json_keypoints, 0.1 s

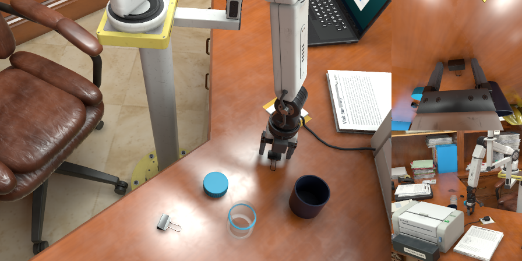R 293 352 18, 2 0 -100, 10 100 0, 55. Camera 808 212 778, -59 -7 -80, -11 99 0
{"arm": {"points": [291.0, 352.3, 137.8, 289.3, 314.9, 17.7, 296.6, 389.8, 17.9]}}

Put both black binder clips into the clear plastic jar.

{"arm": {"points": [289.9, 351.5, 135.7, 290.7, 331.4, 15.7, 294.6, 371.7, 15.8]}}
